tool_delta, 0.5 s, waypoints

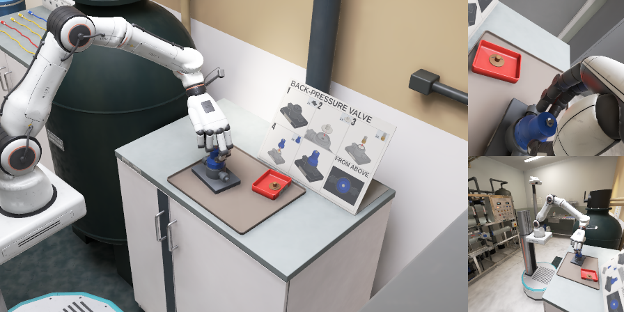R -41 1081 1511, 0 100 0, 52 0 -85, 45, tips 21 33 176, 34 99 178, 9 99 178, -14 57 94, -30 56 84. Camera 2055, 1 59 81, 100 -2 0

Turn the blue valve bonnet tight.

R498499500499500393487t500507499i500496500m500494500r500500500l500500500
